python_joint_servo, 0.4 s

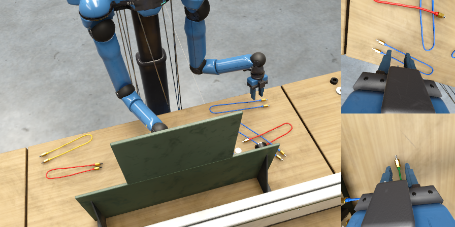R joints -21 7 94 -21 -107 104, 455 -150 55, 2 -36 -93, -100 -5 0, 37. L joints 59 -4 122 12 -108 -44, 298 491 133, 25 4 -97, 17 -99 0, 37. Torso joints 833. Base. Camera 1206 -140 1473, -57 10 -82, 24 97 -6
right.servo_j([-0.371, 0.117, 1.641, -0.359, -1.861, 1.808])
right.gripper.move(0.037)
left.servo_j([1.026, -0.067, 2.125, 0.206, -1.879, -0.774])
left.gripper.move(0.037)
torso.move(0.833)
base.move(0.000, 0.000, 0.000)

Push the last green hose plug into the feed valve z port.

right.servo_j([-0.355, 0.108, 1.543, -0.354, -1.746, 1.806])
right.gripper.move(0.029)
